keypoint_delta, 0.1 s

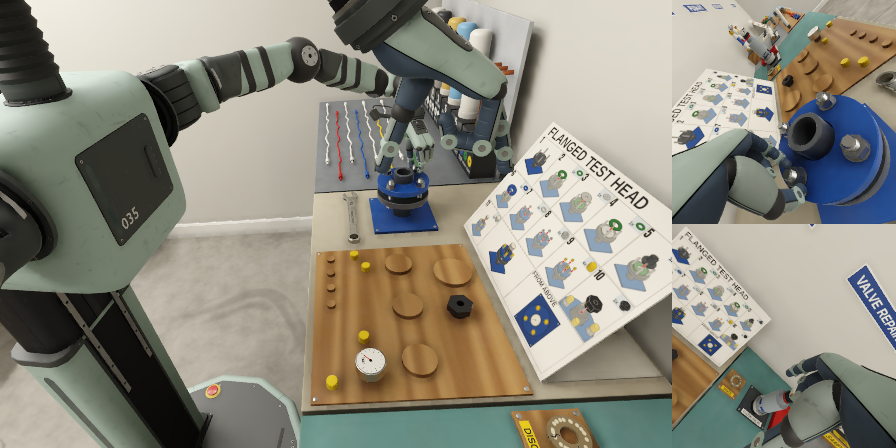R 80 146 277, -1 100 0, 99 1 -12, 61, tips 13 -11 103, 13 89 104, 5 37 62, -9 34 56. L 177 459 853, -1 100 0, -37 0 93, 10, tips 13 -24 103, 14 -57 104, 6 -36 61, -8 -34 54. Base. Camera 573, -4 59 81, 100 6 0

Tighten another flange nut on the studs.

R500500500505500500496500501t500500500i500499501m500500500r500500500 L501486500495499510503499490t500508501i499494502m499500501r500500502 B500500500
